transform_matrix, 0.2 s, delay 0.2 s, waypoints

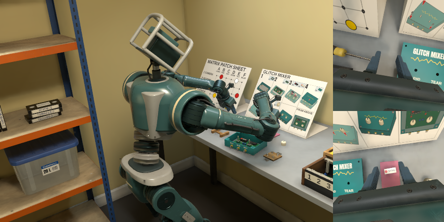R 625 -115 59, 50 8 -86, 12 -99 -2, 50. L 605 179 61, 50 10 -86, 1 -99 -11, 40. Base. Camera -654 -1226 828, 47 80 -37, 84 -53 -9
right matrix: 0.859 0.125 0.496 0.625 0.098 -0.992 0.080 -0.115 0.502 -0.020 -0.865 0.059; gripper: 0.050
left matrix: 0.864 0.009 0.503 0.605 -0.048 -0.994 0.101 0.179 0.501 -0.112 -0.858 0.061; gripper: 0.040
base: 0.000 0.000 0.000

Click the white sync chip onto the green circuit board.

right matrix: 0.859 0.132 0.495 0.625 0.105 -0.991 0.083 -0.115 0.502 -0.019 -0.865 0.044
base: 0.000 0.000 -0.001
